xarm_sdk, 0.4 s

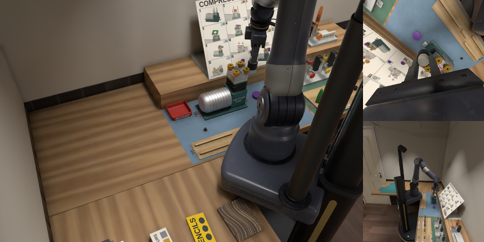R 232 -303 210, 1 0 -100, -36 93 -1, 28. Base. Camera -31 794 964, 32 -63 -71, -89 -46 1
arm.set_servo_cartesian([232.1, -302.6, 209.8, -179.6, 0.2, -159.1])
arm.set_gripper_position(217)
base.move(0.0, 0.0, 0.0)

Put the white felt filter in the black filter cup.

arm.set_servo_cartesian([231.8, -302.5, 206.3, -179.6, 0.2, -159.1])
arm.set_gripper_position(197)
base.move(0.0, 0.1, 0.0)
